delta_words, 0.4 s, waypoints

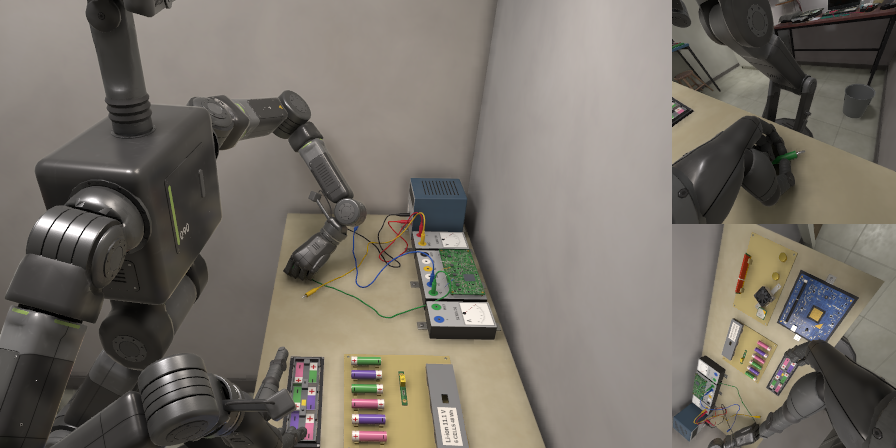R -60 584 501, 34 29 90, 17 92 -36, 96, tips 15 -12 123, 21 106 124, 4 106 125, -13 107 122, -28 104 102. L -97 838 1123, -31 92 26, 65 0 76, 0, tips 18 -35 106, 20 -56 108, 6 -43 69, -10 -40 61, -21 -40 55. Base. Camera 835, 0 52 85, 100 -1 0

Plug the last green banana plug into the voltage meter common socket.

R right 0 L right 0t500497499i500504498m500500495r500499496l500499497 B500500500
